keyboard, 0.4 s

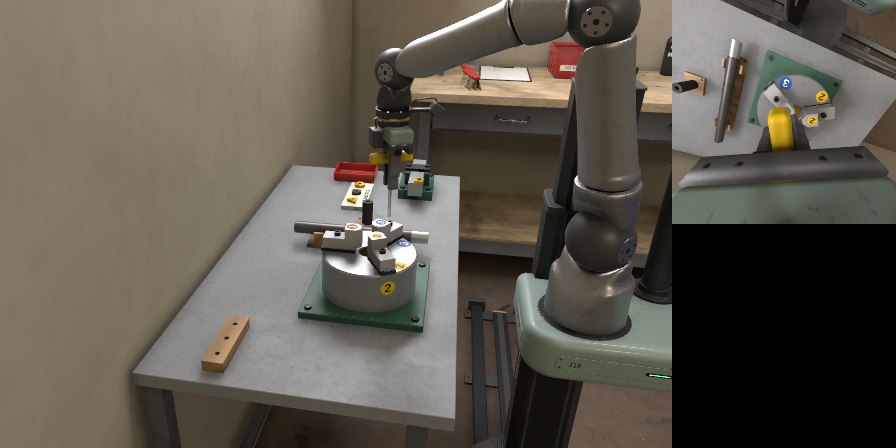R 111 433 1090, 0 100 -1, 25 -1 -97, 17. Base. Camera 677, 0 44 90, 100 0 0

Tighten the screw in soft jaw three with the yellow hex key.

> d3 f3 w16 q48 x17
